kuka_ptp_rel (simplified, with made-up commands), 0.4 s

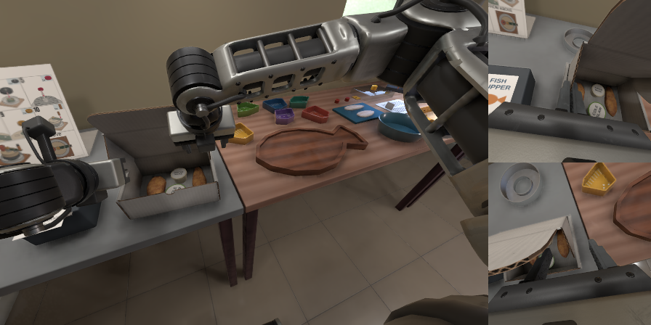R joints 108 22 -100 111 -108 82 92, 472 -35 159, 54 -1 -84, -3 -100 0, 70. L joints 84 55 -91 135 -151 80 84, 473 169 135, 82 -2 -57, -3 -100 0, 2. Torso joints 390. Base. Camera 120 -24 410, 71 -21 -67, -28 -96 0

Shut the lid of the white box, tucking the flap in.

R: PTP_REL {A1 4.42, A2 9.54, A3 3.42, A4 6.16, A5 7.00, A6 1.99, A7 -14.28}
L: PTP_REL {A1 0.01, A2 -0.05, A3 0.00, A4 -0.06, A5 0.03, A6 0.00, A7 -0.02}
L: GRIP(0.0)
